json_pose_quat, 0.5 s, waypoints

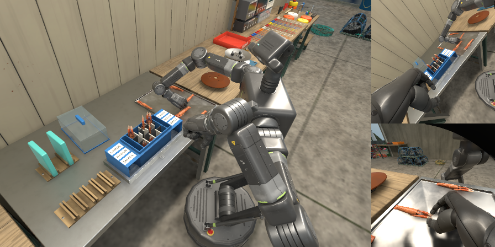R 353 -362 869, -28 -55 -79, -89 45 0, 3, tips 15 34 125, 16 60 126, 6 43 74, -10 40 66, -21 39 60. L 261 302 1236, 0 0 -100, -65 76 0, 9, tips 15 -30 124, 16 -65 126, 6 -43 74, -10 -40 66, -21 -40 59. Base. Camera 300 783 1753, 2 -73 -68, -99 -9 7
{"right": {"position": [0.353, -0.362, 0.869], "rotation": [0.277, 0.494, -0.806, 0.169], "gripper": 0.003, "thumb": [0.015, 0.034, 0.125], "index": [0.016, 0.060, 0.126], "middle": [0.006, 0.043, 0.074], "ring": [-0.010, 0.040, 0.066], "little": [-0.021, 0.039, 0.060]}, "left": {"position": [0.261, 0.302, 1.236], "rotation": [0.002, 0.344, -0.939, 0.000], "gripper": 0.009, "thumb": [0.015, -0.030, 0.124], "index": [0.016, -0.065, 0.126], "middle": [0.006, -0.043, 0.074], "ring": [-0.010, -0.040, 0.066], "little": [-0.021, -0.040, 0.059]}, "base": [0.000, 0.000, 0.000]}

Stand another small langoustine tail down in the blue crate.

{"right": {"position": [0.351, -0.366, 0.882], "rotation": [0.229, 0.503, -0.821, 0.144], "gripper": 0.000, "thumb": [0.016, 0.040, 0.123], "index": [0.016, 0.055, 0.124], "middle": [0.006, 0.044, 0.069], "ring": [-0.010, 0.040, 0.061], "little": [-0.020, 0.039, 0.057]}, "left": {"position": [0.262, 0.302, 1.236], "rotation": [-0.002, 0.340, -0.940, -0.001], "gripper": 0.010, "ring": [-0.010, -0.041, 0.066], "little": [-0.021, -0.039, 0.058]}}
